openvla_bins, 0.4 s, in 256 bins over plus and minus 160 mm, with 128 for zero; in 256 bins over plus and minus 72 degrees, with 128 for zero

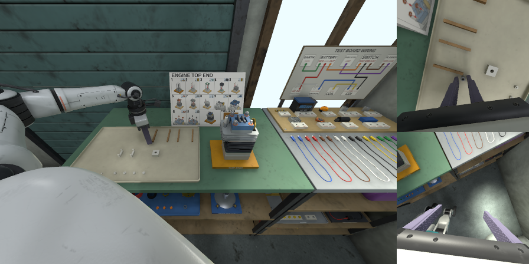R 438 138 157, 0 74 67, 83 38 -42, 128. L -252 39 672, 0 75 67, 44 60 -67, 25. Base. Head 34 42. Camera 506, 0 -74 -67

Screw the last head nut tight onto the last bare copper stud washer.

128 128 128 128 128 128 255 128 131 131 128 128 128 50 128 128 128 128 128
